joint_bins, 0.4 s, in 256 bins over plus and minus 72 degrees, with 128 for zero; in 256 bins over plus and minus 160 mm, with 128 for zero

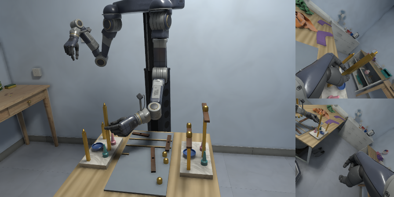R joints 83 36 -39 124 69 -115 -25, 332 -328 400, -1 -1 -100, 86 50 -1, 15, tips 15 26 124, 15 68 125, 6 43 74, -10 41 66, -21 39 59. L joints 14 6 21 59 89 -54 -26, 530 239 148, 47 -85 -23, -86 -50 8, 3, tips 15 -33 124, 16 -57 126, 6 -45 63, -10 -43 56, -22 -41 51. Torso joints 740. Base. Camera 1044 996 605, -68 -65 -34, -67 74 -5

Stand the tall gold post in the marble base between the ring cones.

128 128 128 128 128 128 128 40 128 128 128 128 128 128 128 128 128 128 128 128 128 128 128 128 128 128 128 128 128 128 0 128 128 128 128 128 128 128 128 128 128 128 128 128 128 128 128 128 128 128
